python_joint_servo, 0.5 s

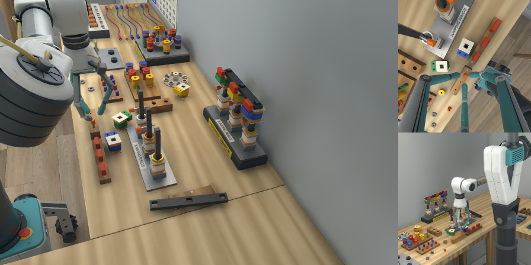R joints 49 43 -86 130 49 -91 -88, 376 -96 82, 3 0 -100, -100 9 -3, 26, tips 0 -19 199, 17 9 199, -16 10 199. Torso joints 497. Base. Camera 285 -829 630, 39 65 -65, 89 -45 8
arm.servo_j([0.853, 0.748, -1.505, 2.274, 0.863, -1.586, -1.544])
arm.gripper.move(0.026)
arm.move_thumb(0.000, -0.019, 0.199)
arm.move_index(0.017, 0.009, 0.199)
arm.move_middle(-0.016, 0.010, 0.199)
torso.move(0.497)
base.move(0.000, 0.000, 0.000)

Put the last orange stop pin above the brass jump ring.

arm.servo_j([0.858, 0.741, -1.496, 2.260, 0.900, -1.585, -1.553])
arm.gripper.move(0.025)
arm.move_middle(-0.017, 0.010, 0.199)
